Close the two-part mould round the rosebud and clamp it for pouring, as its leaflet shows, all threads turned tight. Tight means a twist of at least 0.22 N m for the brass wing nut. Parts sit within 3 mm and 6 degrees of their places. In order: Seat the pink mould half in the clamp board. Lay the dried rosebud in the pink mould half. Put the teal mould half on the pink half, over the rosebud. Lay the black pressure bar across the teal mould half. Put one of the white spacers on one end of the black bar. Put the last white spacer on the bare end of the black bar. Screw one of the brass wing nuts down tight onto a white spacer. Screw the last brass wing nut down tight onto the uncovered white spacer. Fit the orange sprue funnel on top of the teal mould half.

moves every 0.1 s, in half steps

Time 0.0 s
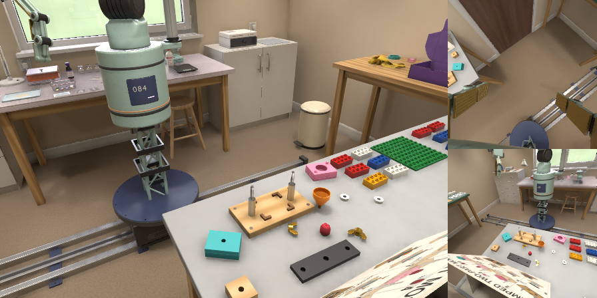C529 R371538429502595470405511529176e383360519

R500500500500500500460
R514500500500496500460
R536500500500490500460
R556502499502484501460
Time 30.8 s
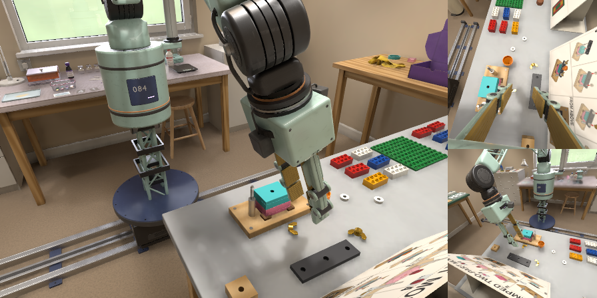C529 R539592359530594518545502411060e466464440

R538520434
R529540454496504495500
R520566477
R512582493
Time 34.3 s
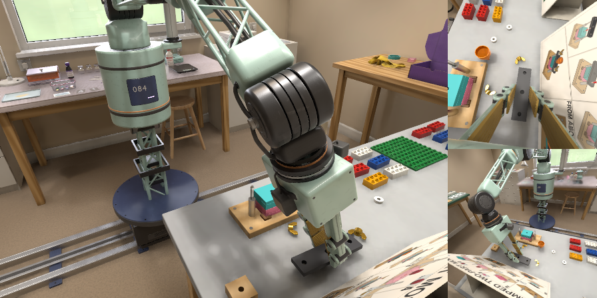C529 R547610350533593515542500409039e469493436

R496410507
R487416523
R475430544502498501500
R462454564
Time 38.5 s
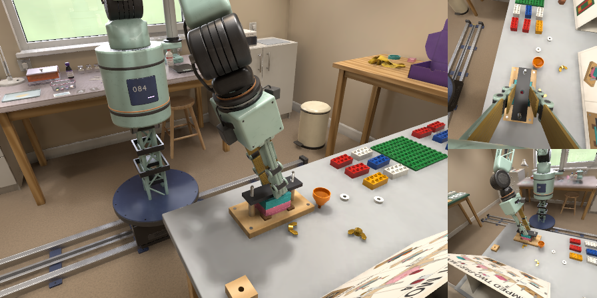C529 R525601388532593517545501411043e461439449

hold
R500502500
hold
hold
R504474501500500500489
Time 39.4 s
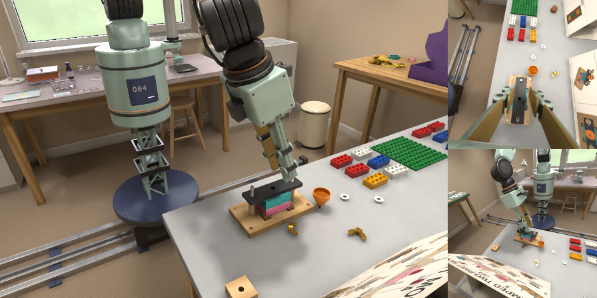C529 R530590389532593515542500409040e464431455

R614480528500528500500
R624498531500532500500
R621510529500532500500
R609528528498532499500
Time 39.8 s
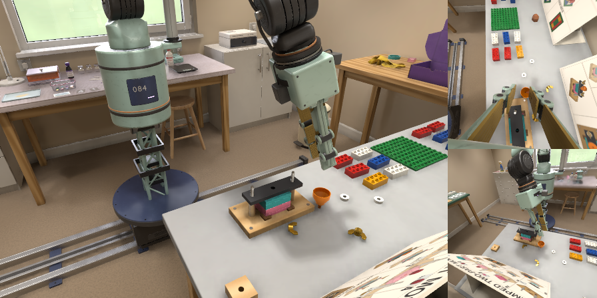C529 R554586395533594509522501402040e478431463

R592556521497530498500
R563582514498526496500
R536596507498522496500
R518590502498516496500
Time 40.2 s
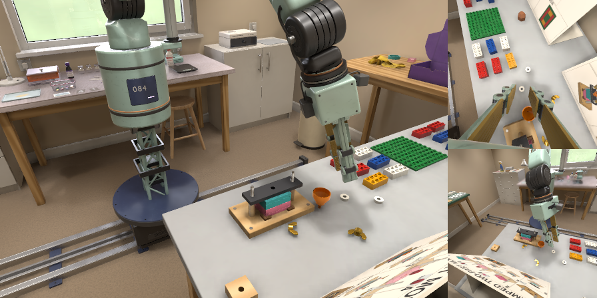C529 R572602399534594501500501400040e489441466

R506568502498510496500
R498536499
hold
hold
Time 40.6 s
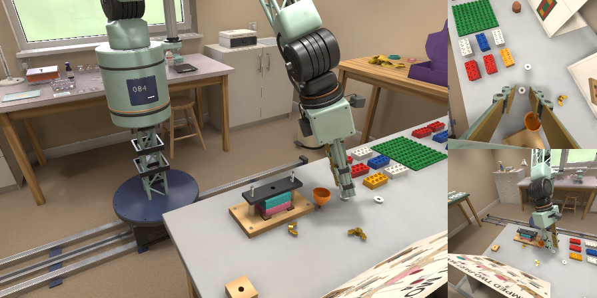C529 R573611399535594499496500400040e491447464

hold
R506516499
R510528500
R512534501
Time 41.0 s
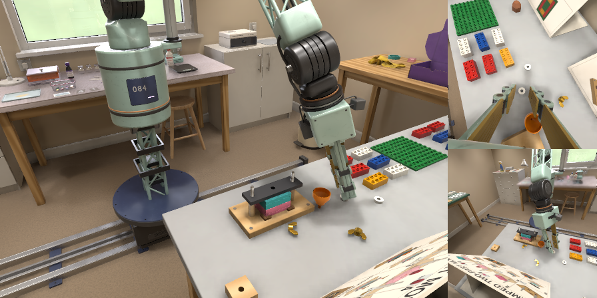C529 R573613399535594499496500400040e492449464

R509526501
R504512501
R503504499500500500500
hold
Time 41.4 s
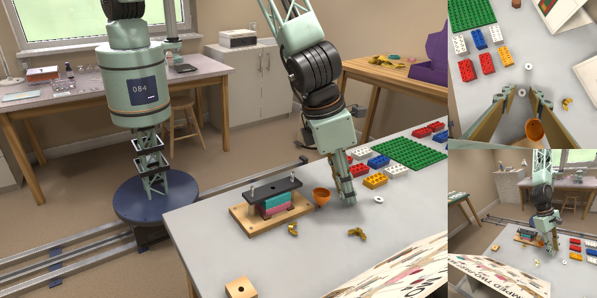C529 R575617399535594499496500400040e493452463

R500500500500500500476
hold
hold
hold
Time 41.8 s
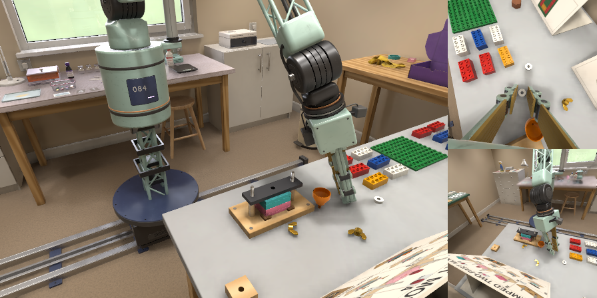C529 R575617399535594499496500400028e493452463

hold
hold
R500500500500500500493
hold
R500500500500500500504
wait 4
R500476500
R496450499
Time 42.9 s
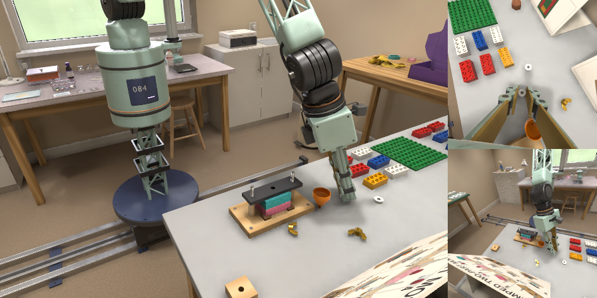C529 R575616399535594499496500400021e493451463

R482424498
R466418496
R444422494
R422430491
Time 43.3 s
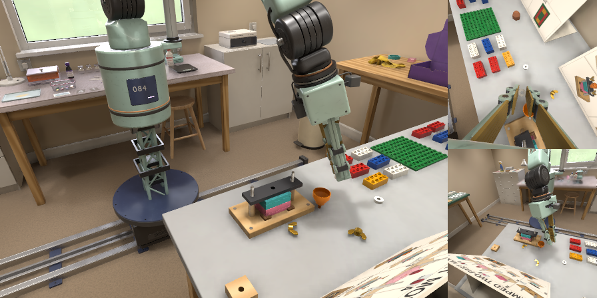C529 R566598398536593497495499400021e486437466

R407448488
R400462488503500502500
R406474489
R417484490
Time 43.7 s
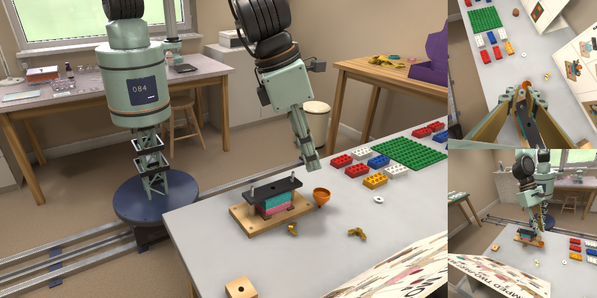C529 R549590396536593498495499400021e473425465

R437496494
R456504494
R476508496
hold
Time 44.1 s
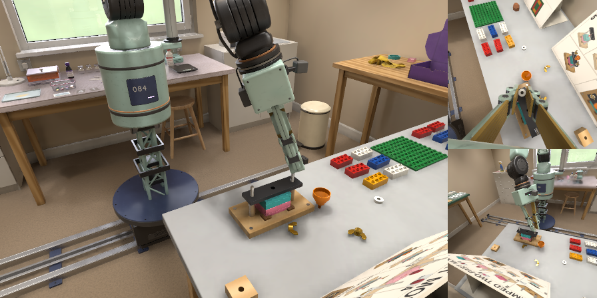C529 R539590395536593499495500400021e468423463

hold
hold
R499500502
R499502502
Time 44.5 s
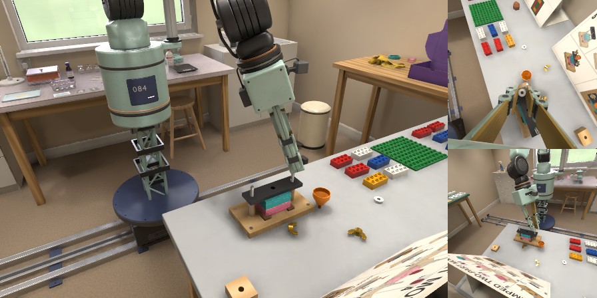C529 R539590395535594499495500400021e468423463

R500506500
R500510500
R500512500
R498510499
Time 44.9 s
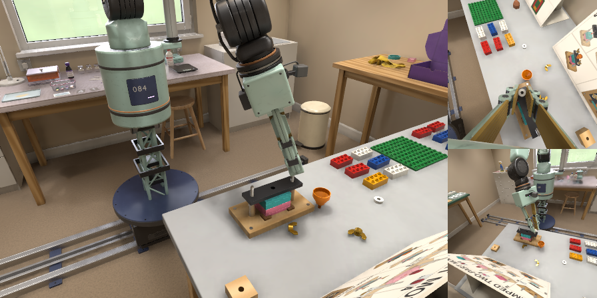C529 R539592395535594499495500400021e468424462

R498510499
R500512500
R502512501
R500512500
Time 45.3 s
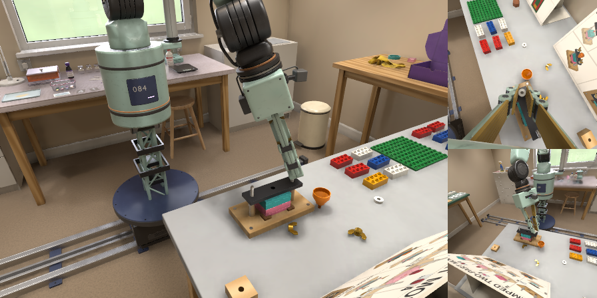C529 R539595395535594499495500400021e469426462

R499512502
R500512500
R500512500
R500512500
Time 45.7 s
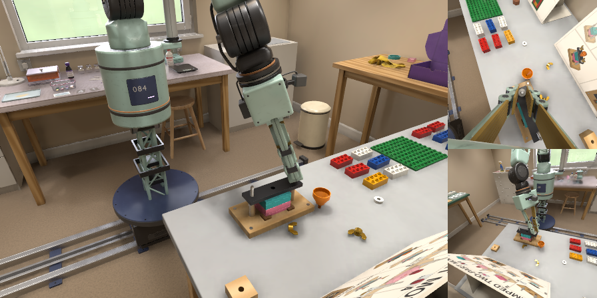C529 R538597395535594499495500400021e469427461

R500510500
R500506500
hold
hold
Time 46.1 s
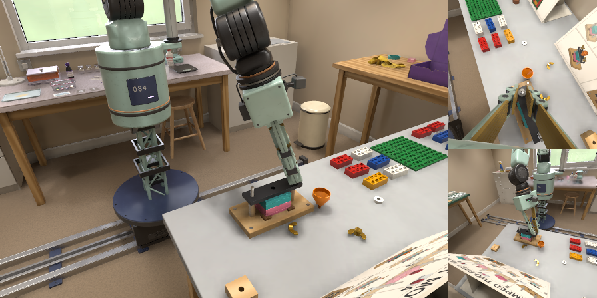C529 R538598395535594499495500400021e470428460

R500500500500500500511
hold
hold
hold
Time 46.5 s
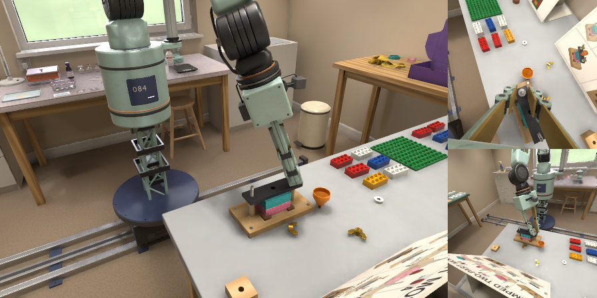C529 R538598395535594499495500400032e470428460

hold
hold
R516486501497498501508
R537474503494494501500
R554476505486480503500
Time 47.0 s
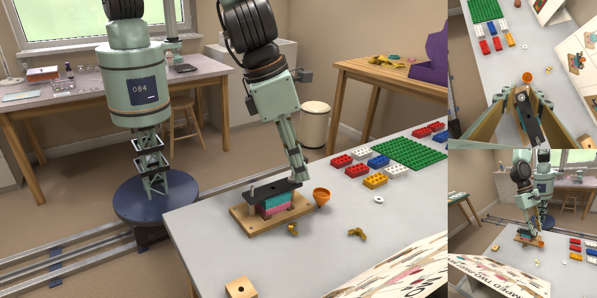C529 R543595396535594497499497400040e471427462

R564494505478466504500
R566506506471456504500
R562510505468452508500
R554510505467452509500
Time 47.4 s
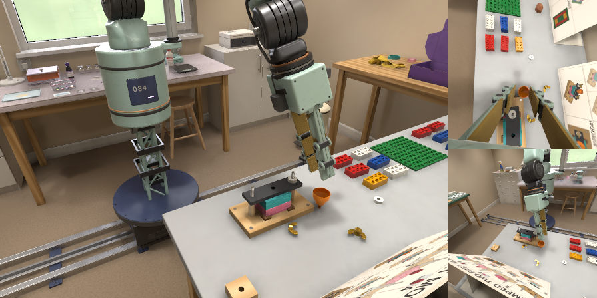C529 R556596396532594489532479408040e480428468

R553510504469452510500
R550508505469452513500
R548508504471452514500
R547510505472452517500
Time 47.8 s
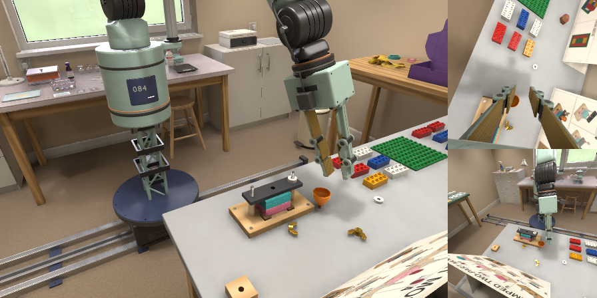C529 R567598397528594481564466431040e489431473

R545510504473454518500
R547508505474454521500
R547508503475454522500
R548510504477452523500
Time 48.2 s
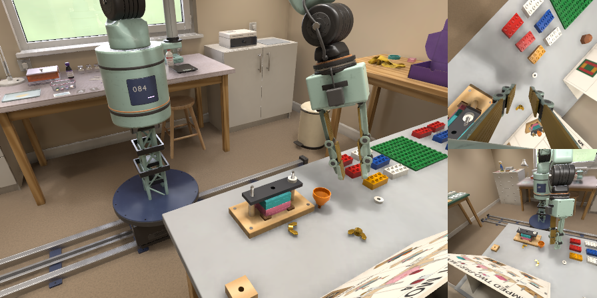C529 R575599398523594474586468460040e498435478

R548512504479452527500
R551514503481454528500
R554516503481454528500
R554526503484456528500
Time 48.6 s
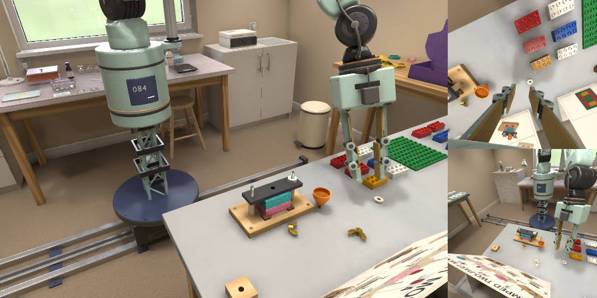C529 R587603399513594468599486501040e508443483

R552532501488458525500
R540538498491468520500
R525542495494480513500
R512528496497490505500
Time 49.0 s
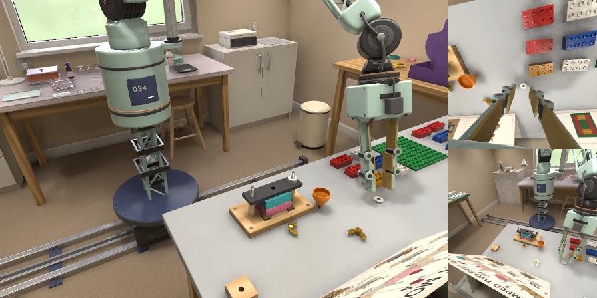C529 R595611399507594466598501521040e517456485

R504510498
hold
hold
hold
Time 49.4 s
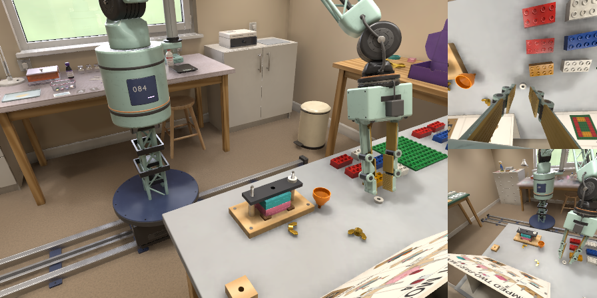C529 R595611399507594465598501522040e517458485

hold
hold
R498500499
hold
hold
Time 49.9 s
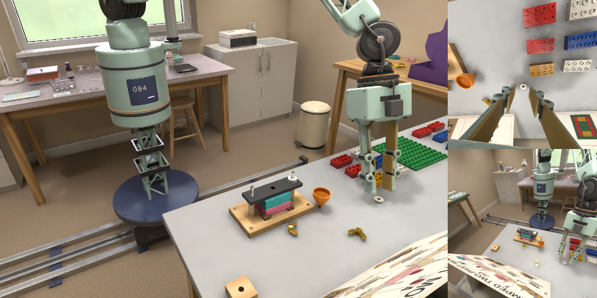C529 R595611398507594465598500522040e517457485

hold
R503512495
R506526492
R505534489
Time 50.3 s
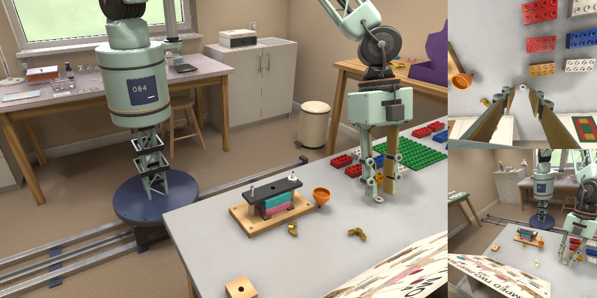C529 R596613398507594466598500522040e518460484

R503526492498500499500
R502510494
hold
hold
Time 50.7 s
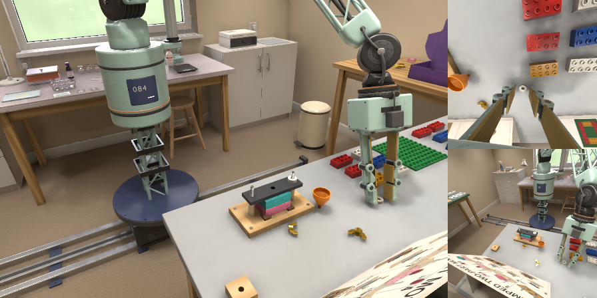C529 R596617396508593465598500522040e518463483

R500500500500500500475
hold
hold
hold
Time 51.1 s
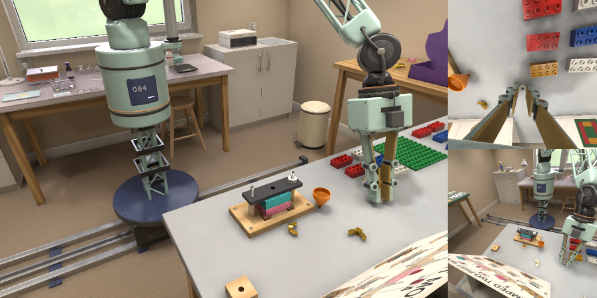C529 R596617396508593465598500522021e518463483

hold
hold
R500500500500500500493
R500500500500500500504
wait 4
R498472499
R493444500
R475418498
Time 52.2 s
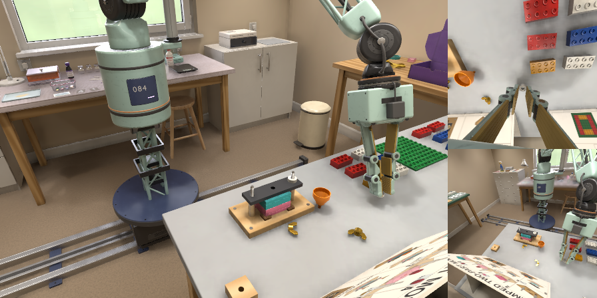C529 R595609396508593464598500522021e517459484

R454416493
R425430486
R401446482
R385468478
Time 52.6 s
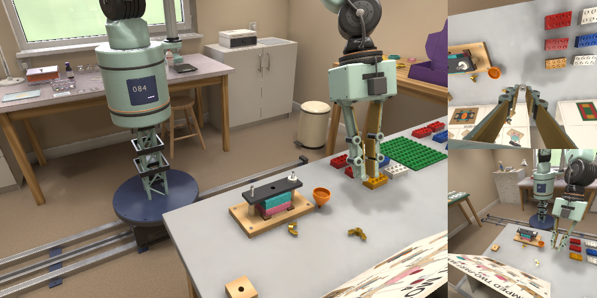C529 R578596393509593464597499522021e507441483

R381480480
R379484479
R379486479
R379484479
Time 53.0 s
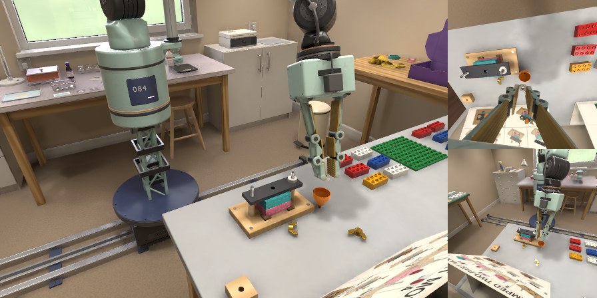C529 R556593389509593464597499522021e493428478

R379484479
R379484479
R382484478
R390488481
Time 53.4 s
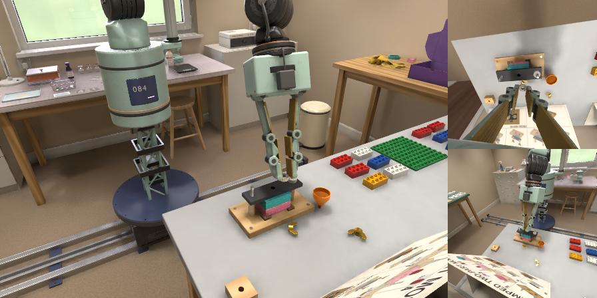C529 R531589385509593465597499522021e478419474

R400494483
R422504486
R446510490501502503500
R473508494
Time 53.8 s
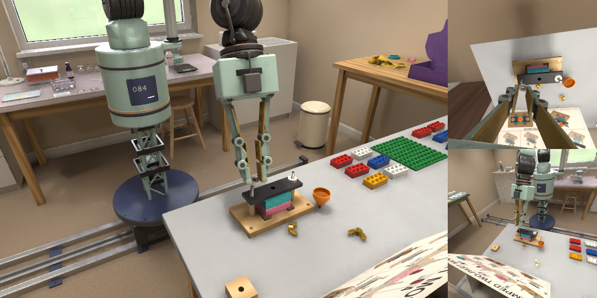C529 R514589382509593465598499522021e469415470

R491504499
hold
hold
hold
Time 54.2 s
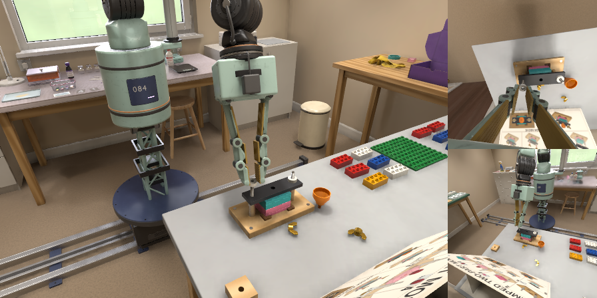C529 R513590382507593465598500522021e469415470

hold
R500502500
R500504500
R501508498
R501510498
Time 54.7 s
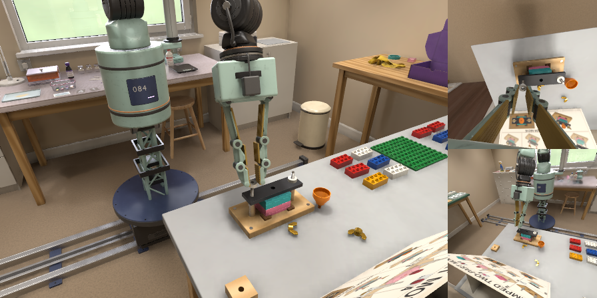C529 R513591382507593465598500521021e469416469

R500512500
R500512500
R500512500
R500512500
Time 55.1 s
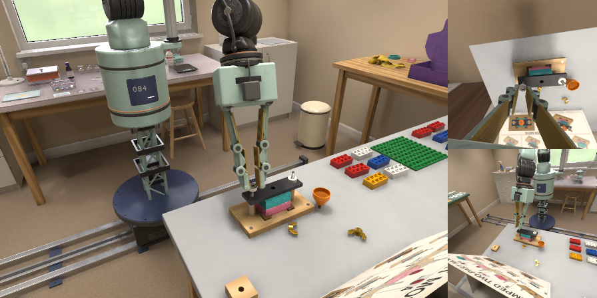C529 R513593382507593465598500522021e470418468

R499512502
R500510500502500501500
R500510500
R500512500
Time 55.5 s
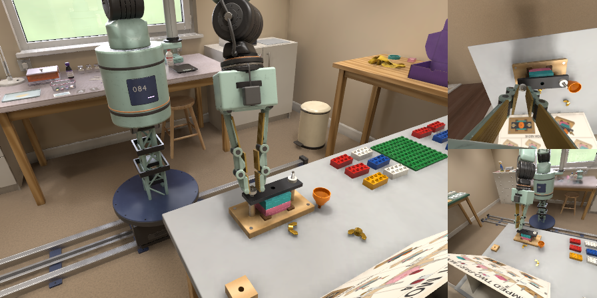C529 R513596382507594466598501521021e470419467

R500512500
R500510500
R500508500
hold
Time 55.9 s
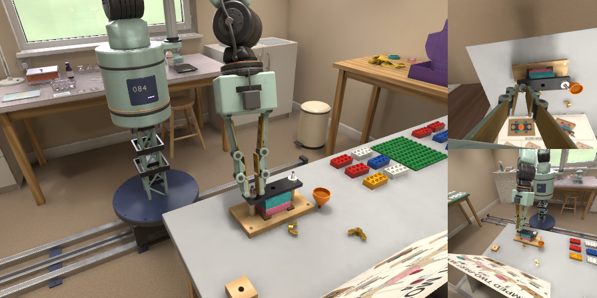C529 R513598382507594466598501522021e471421466

hold
hold
R500500500500500500511
hold
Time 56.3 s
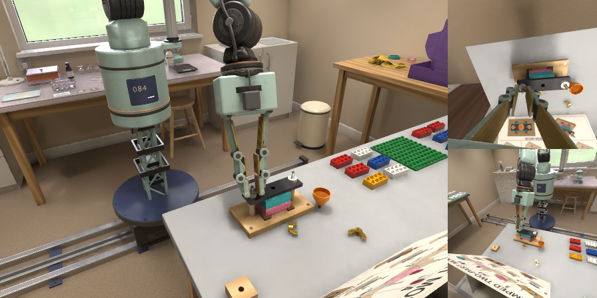C529 R513598382507594466598501521021e471421466

hold
hold
hold
hold
R506472499499502497524
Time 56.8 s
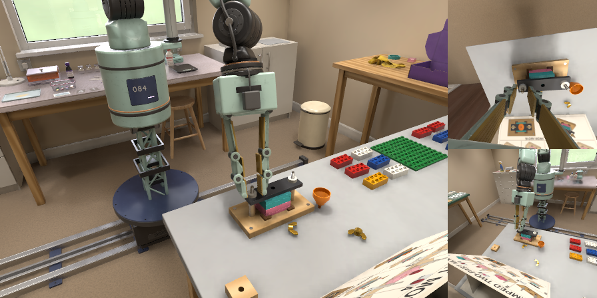C529 R513598382507594466598501522032e471421466

R512446496502504494500
R523440494506506492500
R534460489509508490500
R542472488511508488500
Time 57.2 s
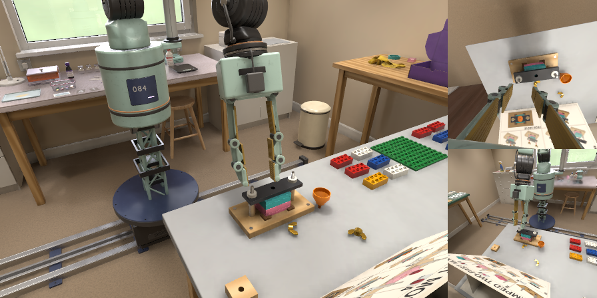C529 R518588380511594468598495517056e469416469

R545470487512510486500
R562478484517514482500
R581492477522518481500
R591498477527522482500
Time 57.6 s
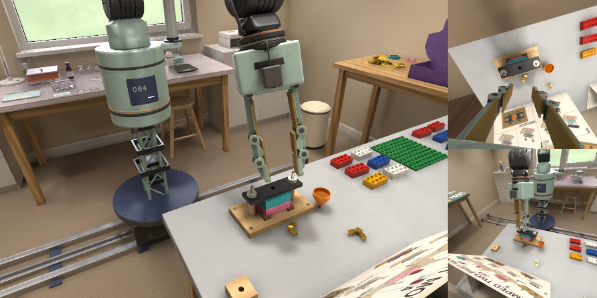C529 R530583377517596478598483505056e470420467

R596500476532526485500
R598500472534528489500
R590506474529526496500
R578510478522524500500
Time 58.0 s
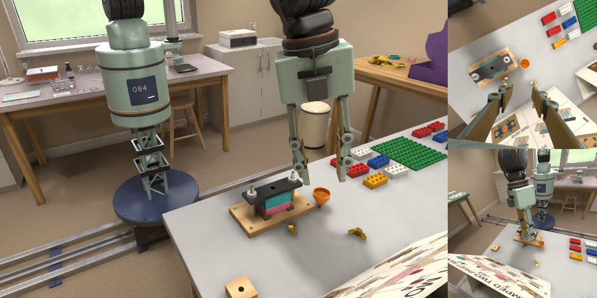C529 R548583372520598495597479484056e477438459

R569510479517524504500
R562514479515522506500
R554528484510520507500
R546542485507520507500
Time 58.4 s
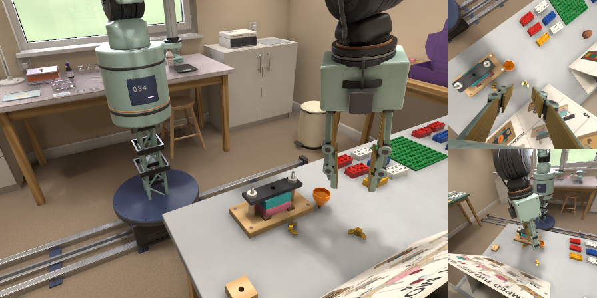C529 R563585368514599506593489465056e487462454

R541548486504520508500
R531562487503520509500
R519582493500520510500
R511594495499520509500
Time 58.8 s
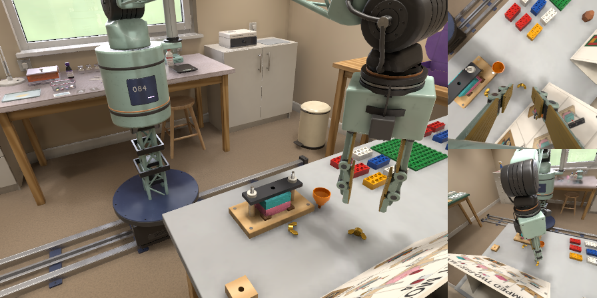C529 R570597367508599508587497452056e494488452

R505586496498516506500
R501564496498508503500
R499532497499504502500
hold
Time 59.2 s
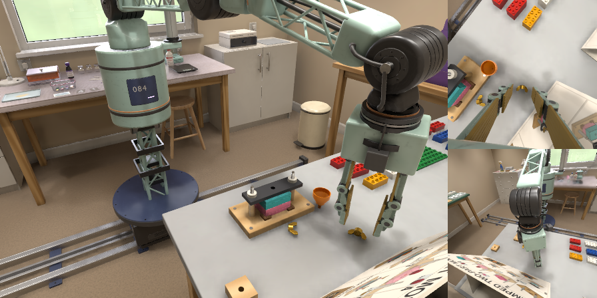C529 R571610366504600508584501445056e496504451

hold
R500516500
R499534502498502499500
R499542502
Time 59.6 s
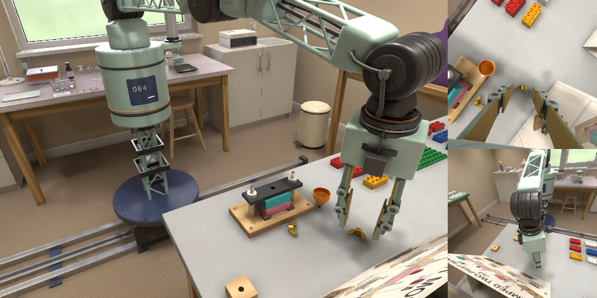C529 R571614366505600508583500444056e496505451

R500528500
hold
R500506500
hold
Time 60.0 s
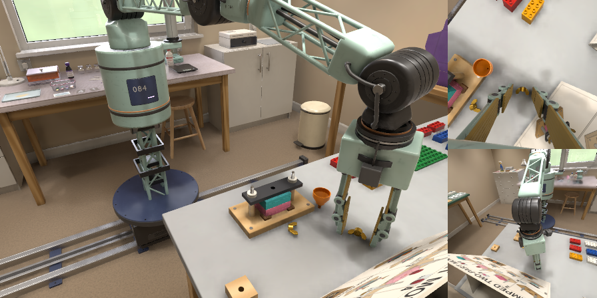C529 R570618367505600507583500444056e496506451

R501500498500500500476
hold
hold
hold
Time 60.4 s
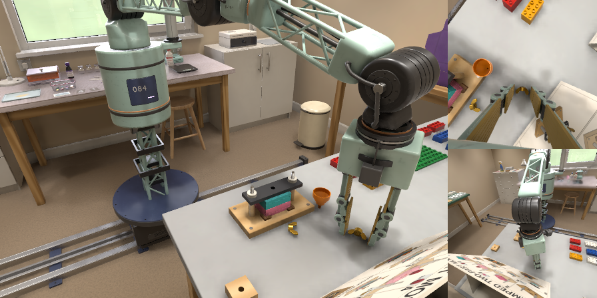C529 R571618366505600507583500444047e496507451

hold
hold
hold
R500500500500500500492
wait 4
R500472500496500502500
R500444500491500506500
